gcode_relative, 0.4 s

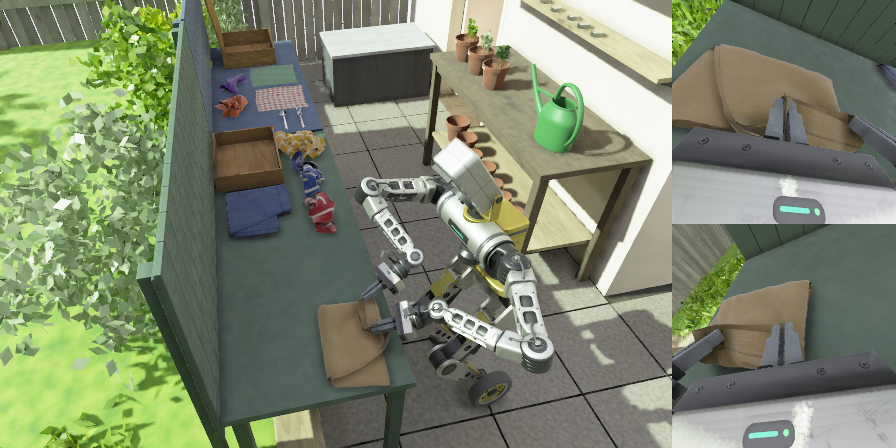R 474 39 862, 92 12 -38, 6 -98 -16, 4. L 502 170 863, 86 -35 -38, -32 -94 14, 5. Base. Camera 925 980 2112, -26 -70 -66, -93 37 -3

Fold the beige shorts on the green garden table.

T1 G91 G1 X27.1 Y-5.8 Z11.7 A0.0 B0.0 C0.0 S0.0
T2 G91 G1 X27.5 Y-6.6 Z11.5 A0.7 B0.1 C0.0 S0.0
